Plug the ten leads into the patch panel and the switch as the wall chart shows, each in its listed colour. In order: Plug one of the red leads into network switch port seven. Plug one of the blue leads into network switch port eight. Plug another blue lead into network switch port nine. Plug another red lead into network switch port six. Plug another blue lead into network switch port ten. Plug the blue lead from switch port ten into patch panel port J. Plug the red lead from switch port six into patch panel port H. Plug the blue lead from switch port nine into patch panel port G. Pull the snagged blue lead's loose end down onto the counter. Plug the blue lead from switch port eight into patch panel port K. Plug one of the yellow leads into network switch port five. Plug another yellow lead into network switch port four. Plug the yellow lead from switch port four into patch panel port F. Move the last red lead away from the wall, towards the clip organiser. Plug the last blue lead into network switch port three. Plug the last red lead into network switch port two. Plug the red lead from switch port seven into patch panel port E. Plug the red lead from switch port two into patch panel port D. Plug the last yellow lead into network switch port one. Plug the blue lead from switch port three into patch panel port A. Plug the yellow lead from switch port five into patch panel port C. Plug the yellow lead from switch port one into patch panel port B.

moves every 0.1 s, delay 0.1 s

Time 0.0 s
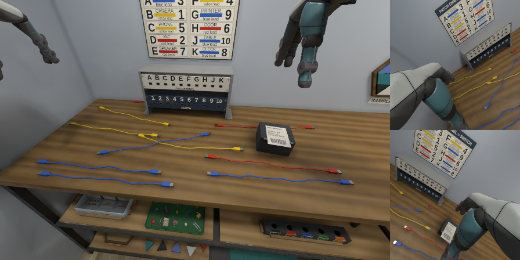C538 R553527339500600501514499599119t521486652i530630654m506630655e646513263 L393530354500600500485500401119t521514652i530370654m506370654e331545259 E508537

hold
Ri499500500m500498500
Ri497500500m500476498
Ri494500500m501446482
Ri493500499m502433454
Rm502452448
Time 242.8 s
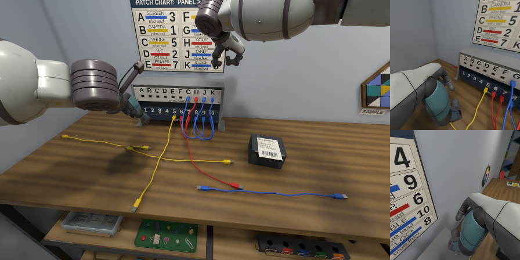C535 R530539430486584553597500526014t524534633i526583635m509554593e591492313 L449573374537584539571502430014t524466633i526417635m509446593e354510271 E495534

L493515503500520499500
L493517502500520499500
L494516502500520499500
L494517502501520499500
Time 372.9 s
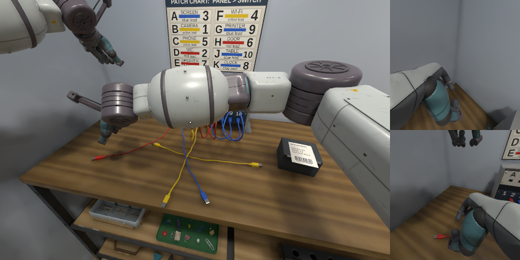C535 R417587364446584499498500600014t524534633i526583636m509554593e562534331 L416538421531584545582500443014t524466633i526417635m508446593e364505281 E495534

R472536492500494501500
R483530496
R494524498500499500500
R500513501
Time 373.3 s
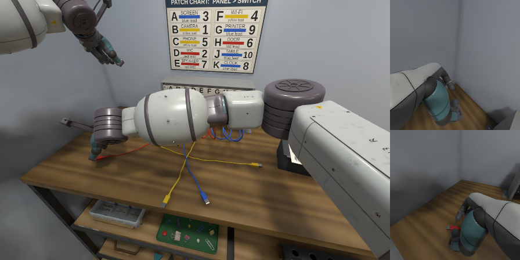C535 R405604361446584493489501599014t524534633i526583636m509554593e552545331 L416539421531584545582500443014t524466633i526417635m508446593e364505281 E495534

hold
hold
hold
hold
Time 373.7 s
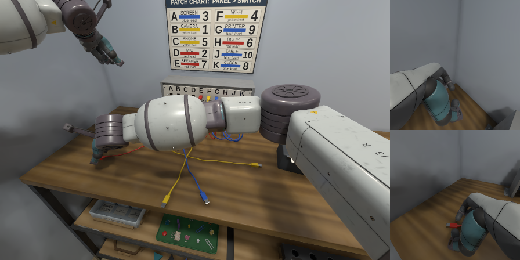C535 R405606361446584493489500599014t524534633i526583636m509554593e552546331 L416539421531584545582500443014t524466633i526417635m508446593e364505281 E495534

hold
R498505505500499501500
R495511510501498501500
R494517513501497500500
R494518512500497500500
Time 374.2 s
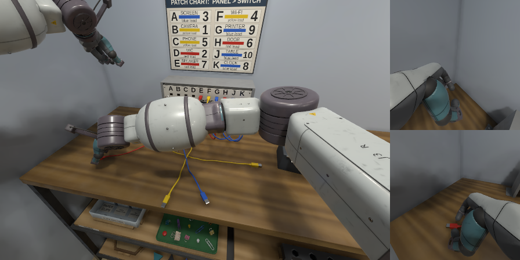C535 R405608363446584493487500599014t524534633i526583636m509554593e552547331 L416539421531584545582500443014t524466633i526417635m508446593e364505281 E495534

R497517508
R499515503
R501509501
hold
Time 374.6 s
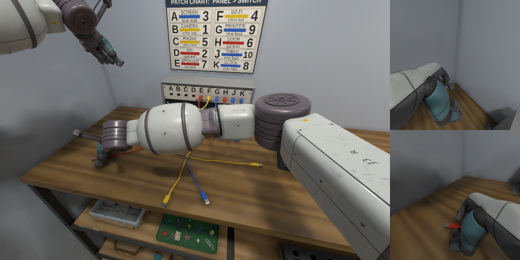C535 R403615366446584491484500599014t524534633i526583636m509554593e550551331 L416539421531584545582500443014t524466633i526417635m508446593e364505281 E495534

R500502500
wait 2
Rt500503500i501497500
Rt500505500i501495500
hold
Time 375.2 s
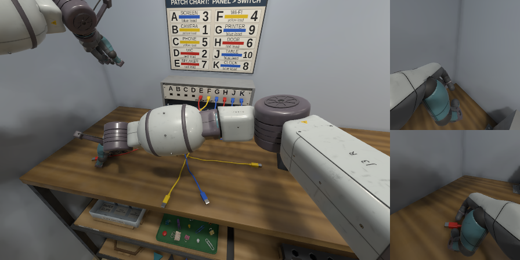C535 R403615366446584492485500599013t525535633i526582635m509554593e550552331 L416539421531584545582500443014t524466633i526417635m508446593e364505281 E495534

Ri500495500
Ri500495500
Ri500495500
Rt499502500i501495500
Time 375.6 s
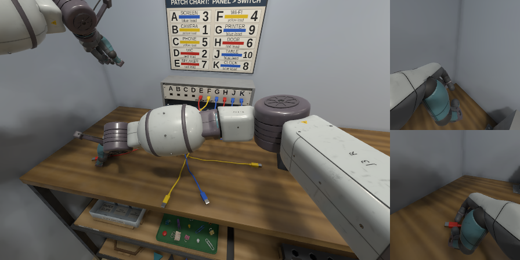C535 R403615366446584491485500599005t525539633i527574635m509554593e550552331 L416539421531584545582500443014t524466633i526417635m508446593e364505281 E495534

Rt499503500i501495500
Rt499499500i500499500
Rt499503499i500498498m500500499
Rt500506497i501494496m500499496
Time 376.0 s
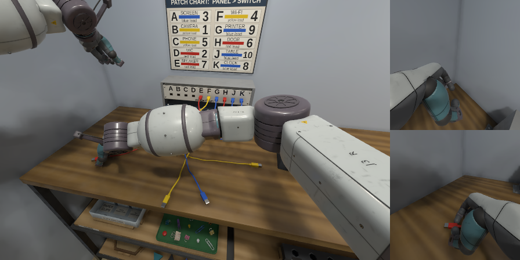C535 R403615366446584491485500599003t525540633i527571636m509554593e550552331 L416539421531584545582500443014t524466633i526417635m508446593e364505281 E495534

Rt500509497i501492496
Rm500500496
Rt500509497i502491496m500500496
R500495500t500509497m500500496
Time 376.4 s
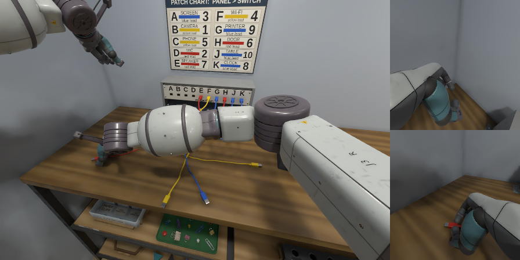C535 R403615366446584491485500599001t525541632i527571635m509554589e550552331 L416539421531584545582500443014t524466633i526417635m508446593e364505281 E495534

R500486500m500500496
R500471501t500508497i501492496m500500496
R500459501t500505499i500495498m500500496e503472501
R501449501500501500500t500503499i500496498m500500496e502466501
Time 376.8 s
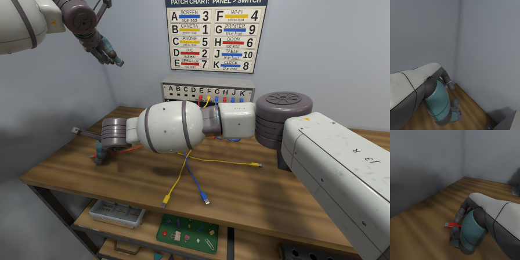C535 R403610366446584492485500599001t525541632i528571635m509554584e551549331 L416539421531584545582500443014t524466633i526417635m508446593e364505281 E495534

R503444501500503500500t500504499i501495498m500501497e504464500
R511451503500507500500i501496498m500501498e508468499
R520465506500513500500i501495498m500502498e509478499
R527479509500518499500t500506498i501494497m500501499e509486499 L500500500
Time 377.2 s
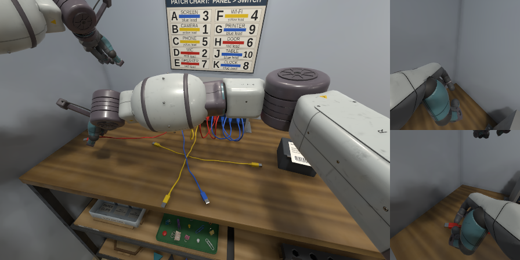C535 R405589367445584495489500599002t525541633i527571636m509555580e553535331 L416538421531584545582500443014t524466633i526417635m508446593e364505281 E495534

R529490509500520499500i501493496e508490499
R529493510500520499500t501508497i501492496
R529496509500520499500
R529495509500521499500t501509496i502491495
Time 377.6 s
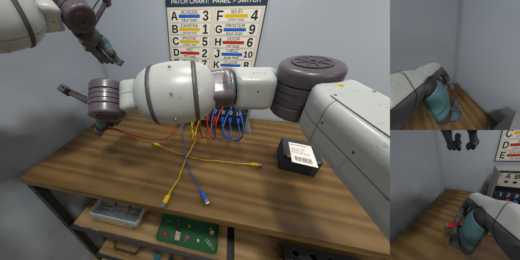C535 R418582372446584511519500598002t525541633i527571636m509556579e557530331 L416538421531584545582500443014t524466633i526417635m508446593e364505281 E495534

R529495510500521499500
R529495510500521499500t501510496i502490495
R529496510500520499500
R529496510499520499500
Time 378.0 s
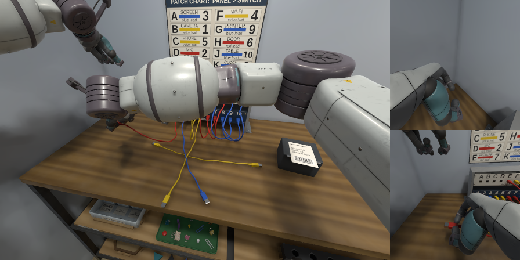C535 R429580376450584524543500590002t525541633i527571636m509556579e558528330 L416538421531584545582500443014t524466633i526417635m508446593e364505281 E495534

R529495511499521498500
R528495511500521498500
R527495510500521499500
R528496510500521499500
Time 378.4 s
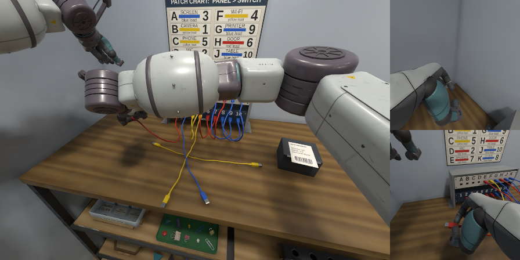C535 R441577380459584536566500575002t525542633i527571636m509556579e558526330 L416538421531584545582500443014t524466633i526417635m508446593e364505281 E495534

R528495511499521499500
R528495511499521499500e495487498
R528495511500521499500e493474496
R528494511500521499500e490466494 Le500500500
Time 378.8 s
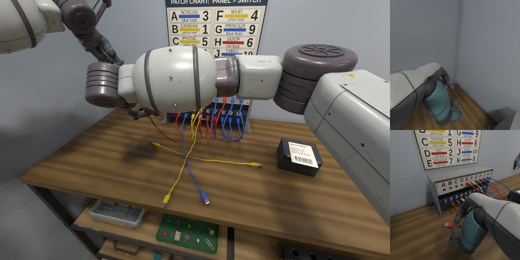C535 R453576385471584545585501553002t525542633i527571636m509556579e557524330 L416539421531584545582500443014t524466633i526417635m508446593e364505281 E495534

R528495510499521499500e489467493
R528494511499521499500e490471493
R528495512499520499500e489474493
R528494512499520499500e489479494
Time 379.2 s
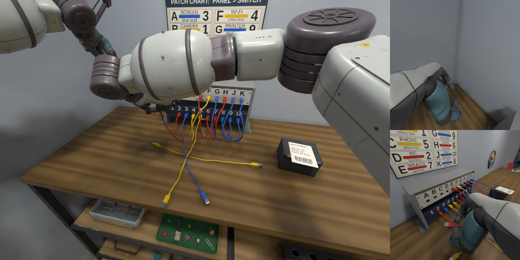C535 R465573389485584551596501526002t525542633i527571636m509556579e554511327 L416538421531584545582500443014t524466633i526417635m508446593e364505281 E495534

R528494511499521499500e488481494
R528494511500521499500e489485495
R527494512500520499500e489484494
R528494513499520500500e489489496
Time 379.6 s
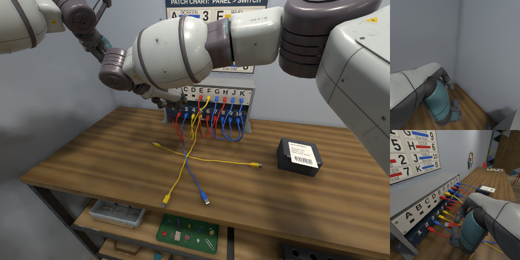C535 R477571394500585553600501498002t525542633i527571636m509556579e550504325 L416538421531584545582500443014t524466633i526417635m508446593e364505281 E495534

R528494514499521500500e493497498
R527497520500518500500e493506502
R524503529500514499500
R518506533500509499500
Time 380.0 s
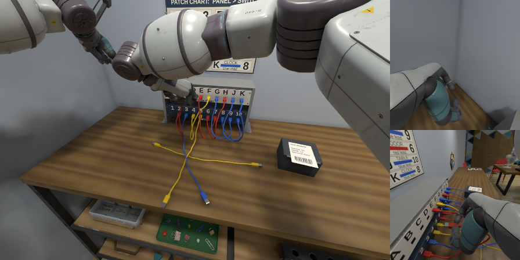C535 R489569400515585550596501471002t525542633i527571636m509556579e547502324 L416538421531584545582500443014t524466633i526417635m508446593e364505281 E495534

R511507528
R505505519
R502502508501500500500
hold
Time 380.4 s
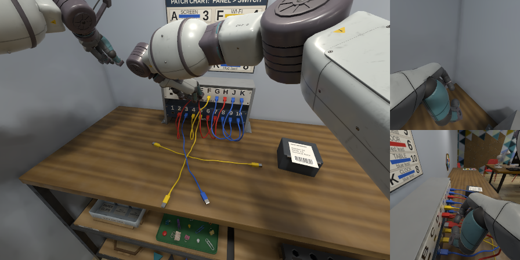C535 R495571411519585548593500463002t525542633i527571636m509556579e543507325 L416539421531584545582500443014t524466633i526417635m508446593e364505281 E495534

Rt500507497i501492496
Rt500504499i501494498
hold
hold
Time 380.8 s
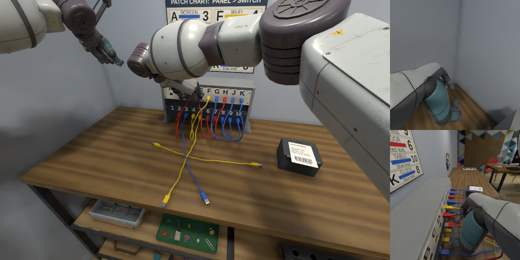C535 R495571411519585549593500463002t525541633i527571636m509556579e543507326 L416538421531584545582500443014t524466633i526417635m508446593e364505281 E495534

Rt500505498
hold
R501500503500499500500
R502500506500498499500
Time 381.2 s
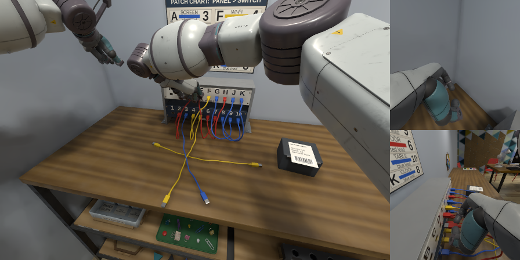C535 R495571411519585549593500463002t525541633i527571636m509556579e543507326 L416538421531584545582500443014t524466633i526417635m508446593e364505281 E495534

R502501506500498498500
R501501503
hold
hold
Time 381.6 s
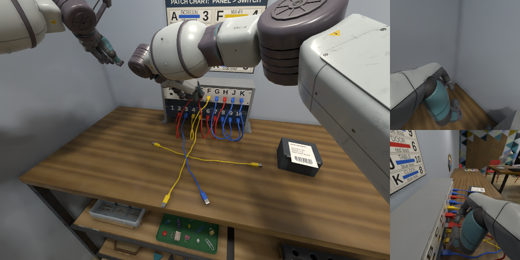C535 R495572413520585549594499465002t525541633i527571636m509556579e542508326 L416538421531584545582500443014t524466633i526417635m508446593e364505281 E495534

hold
hold
R501500502501501501500t500508497i501492496m500500501
R502500504t501511495i502489494
R502500506501501500500
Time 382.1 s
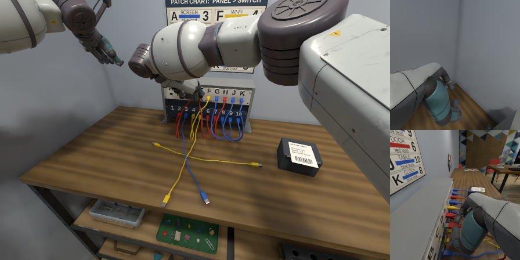C535 R495571414520584550593500464002t524541633i527571636m509556579e542508326 L416538421531584545582500443014t524466633i526417635m508446593e364505281 E495534

R502500506
R501501505t501512495i503488493m500500499
Rt501514494i503486492
Rt502516493i503484491
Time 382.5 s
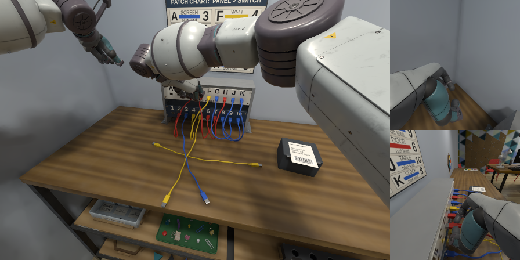C535 R496571416520584550593500463001t524542633i528571636m509556579e541508326 L416538421531584545582500443014t524466633i526417635m508446593e364505281 E495534

Rt502518491i502482489
Rt503520490i504480488
Rt504522488i505478486
Rt503522488
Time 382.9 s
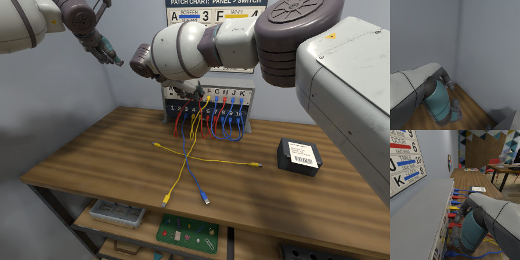C535 R496571416520584550593500463001t524542633i527571636m509556578e541508326 L416538421531584545582500443014t524466633i526417635m508446593e364505281 E495534

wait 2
R501501503501500500500
R502502506
R502502508501500499500
R503503509
R503503510
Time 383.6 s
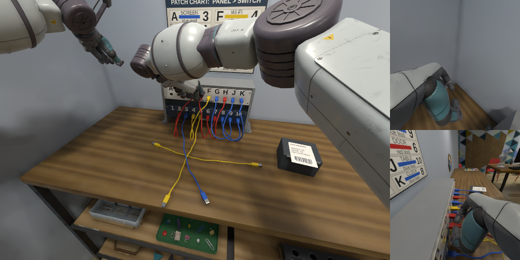C535 R496571417521583551593499463001t524542633i527571636m509556578e540509326 L416538421531584545582500443014t524466633i526417635m508446593e364505281 E495534

R503503511
R503504511500500501500
hold
hold
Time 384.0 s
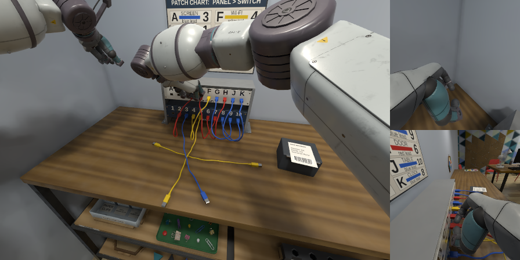C534 R496571418522583551593499463001t521543633i527571636m509556578e539510327 L416538421531584545582500443014t524466633i526417635m508446593e364505282 E495534

hold
hold
R503505510501499500500
R504505511
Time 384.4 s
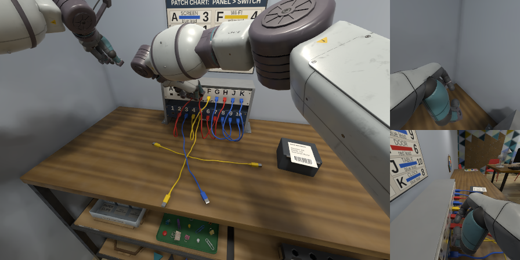C534 R496571419521583551593499463000t520543632i527571636m509556578e539510327 L416538421531584545582500443014t524466633i526417635m508446593e364505282 E495534

R504506511501499500500
hold
hold
R502505506
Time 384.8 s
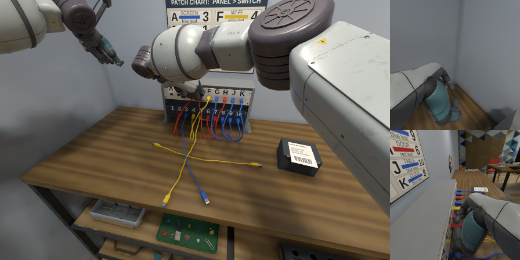C534 R497571420522582553593499463000t519543632i527571637m509556578e539510327 L416538421531584545582500443014t524466633i526417635m508446593e364505281 E495534

hold
hold
R501503503t504511495i503488493
R500501500t499500500i500499500
R500500500t500499500i500501500
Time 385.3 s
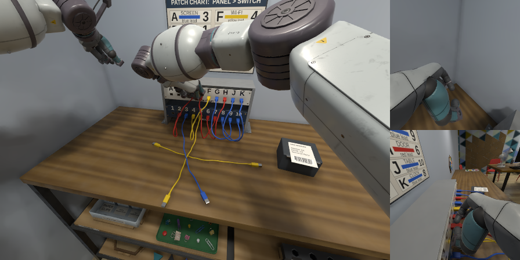C535 R497571419522582553593499463000t520543632i528571637m509556578e539510326 L416538421531584545582500443014t524466633i526417635m508446593e364505281 E495534

R500500500
R498501496499500501500t500499500i499502500
R497503492i499502500
R497503489499500502500t501495500i499506500m500500501
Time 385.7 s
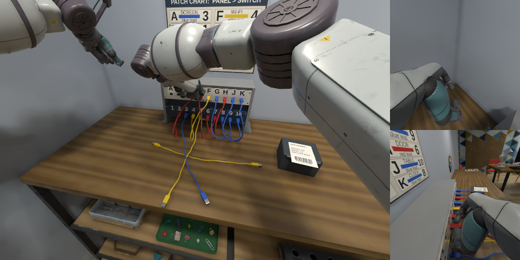C535 R496571418521582552593499463003t519541633i527572637m509556578e540509326 L416538421531584545582500443014t524466633i526417635m508446593e364505281 E495534

R497504488t503494500i499508499m500499506
R497502489499501502500t504496501i499507499m500500507
R497503490t503500501i499505499m500500507
R498502493t502502500m500500507
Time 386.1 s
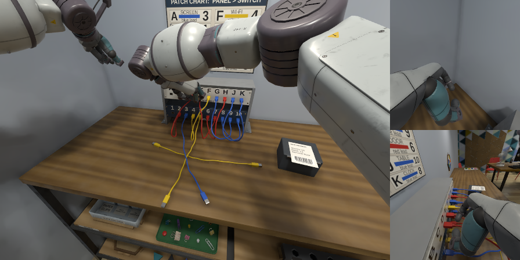C535 R495572413520583552593501463012t523536633i526580635m509556585e542508326 L416538421531584545582500443014t524466633i526417635m508446593e364505281 E495534

R499501497499500500500t501502500m500499506
Rt501502500i499500500m500499505
Ri500499500
Ri500498500
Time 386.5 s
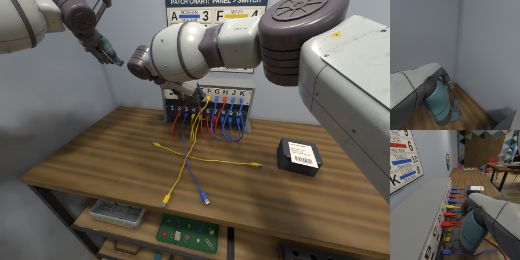C535 R495572412520584551593501463009t524538633i526581635m509554592e542508326 L416538421531584545582500443014t524466633i526417635m508446593e364505281 E495534

Rt500497500i499501500m500500501
R500500499t500496500i499503500
Rt500496500
R499500499i499503500
R499500499
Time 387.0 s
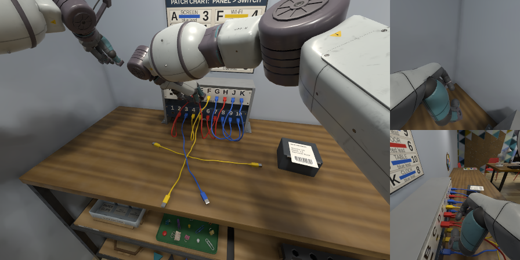C535 R495572412520584551593501463014t524535633i526583635m509554593e543508326 L416538421531584545582500443014t524466633i526417635m508446593e364505281 E495534

R499497495
R499492491
R496485483i500499500
R493479475500499500500i500498500
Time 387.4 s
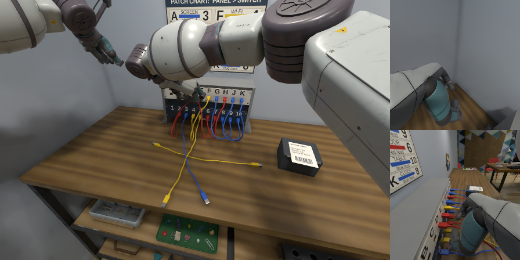C535 R494570409520584551593501463015t524534633i525584635m509554593e543507325 L416538421531584545582500443014t524466633i526417635m508446593e364505281 E495534

R486480469500494500500
R478486467499488500500
R472493469499483500500
R471499473499481500500
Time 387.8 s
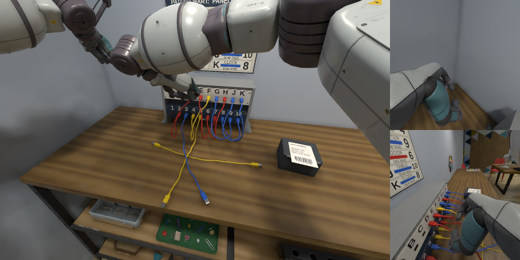C535 R487563397514584553597501474014t524534633i526583635m509554593e547499323 L416538421531584545582500442014t524466633i526417635m508446593e364505281 E495534

R472502476499481500500
R472503477499482500500e500488495
R472503477500482500500e499488495
R472502477500481500500e501491496
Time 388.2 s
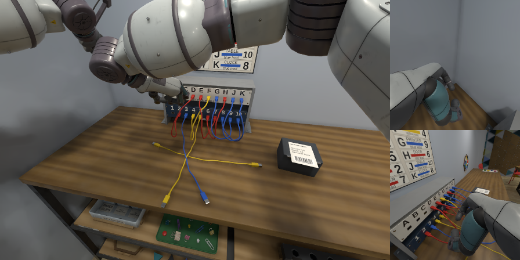C535 R475564387500584555600500500014t524534633i526583635m509554593e548494321 L416538421531584545582500442014t524466633i526417635m508446593e364505281 E495534

R472503477499481500500
R472503478499481500500
R472510481500481500500
R474519484500482500500
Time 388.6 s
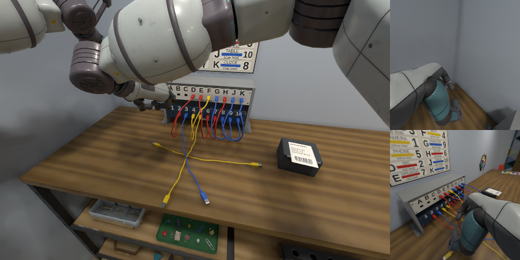C535 R462565378486584553596499527014t524534633i526583635m509554593e548491320 L416538421531584545582500443014t524466633i526417635m508446593e364505281 E495534

R481533492500486500500
R489545502500490501500
R497553510
R501554514e495527510
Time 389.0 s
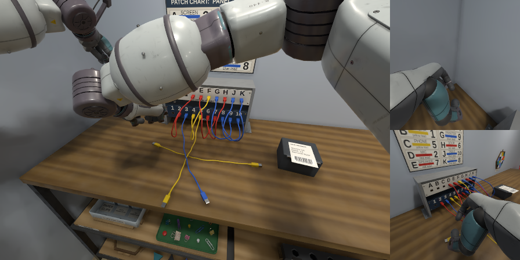C535 R455580376477584550590499544014t524534633i526583635m509554593e547496322 L416538421531584545582500443014t524466633i526417635m508446593e364505281 E495534

R503550513e493527509
R503545510e494526508
R503537507500500500500
R501527504
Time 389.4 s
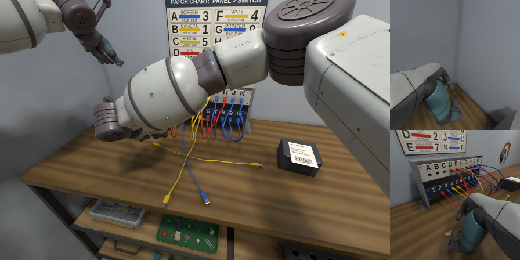C535 R456599381476584549590500544014t524534633i526583635m509554593e545508326 L416539421531584545582500443014t524466633i526417635m508446593e364505281 E495534

R501516501
hold
R500501500
hold
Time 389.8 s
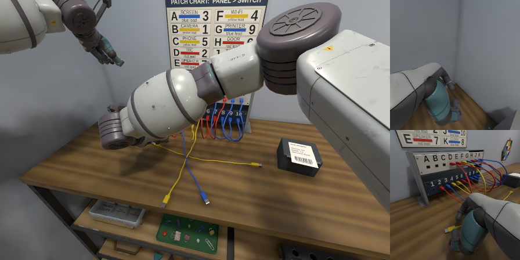C535 R456605381476584549590500544014t524534633i526583635m509554593e544513327 L416539421531584545582500443014t524466633i526417635m508446593e364505281 E495534

hold
R500506505500498500500
R501513510500497500500e507515504
R502518512500497500500e510527507 Le500502501
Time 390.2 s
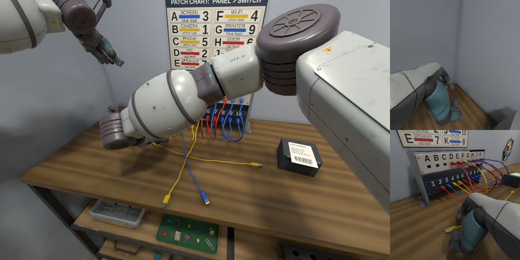C535 R456607383476584549589499545014t524534633i526583635m509554593e544513327 L416538421531584545582500443014t524466633i526417635m508446593e364505281 E495534

R502519511500498500500e508526506
R501517507 Le501496500
R500517502500499500500
R499508500
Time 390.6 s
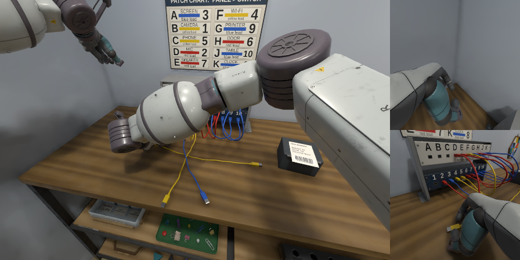C535 R457614386475584548588500547014t524534633i526583635m509554593e546522329 L416539421531584545582500443014t524466633i526417635m508446593e364505281 E495534

hold
hold
hold
hold
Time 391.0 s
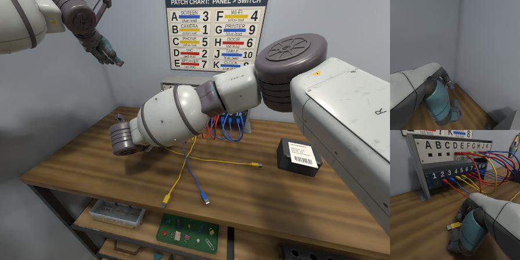C535 R456615386474584548588500548014t525534633i526583635m509554593e546523330 L416539421531584545582500443014t524466633i526417635m508446593e364505281 E495534

hold
Rt499502500i500497500
Rt499504500i500495500
hold
Ri500495500
Rt499502500i500495500
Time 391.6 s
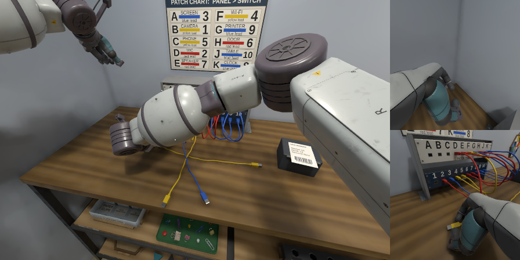C535 R456615386474584548588500548009t525537633i526578635m509554593e546523330 L416539421531584545582500443014t524466633i526417635m508446593e364505281 E495534

Ri500495500
Rt499502500i500495500
Rt499500500i500495500
Rt499501500i500498499
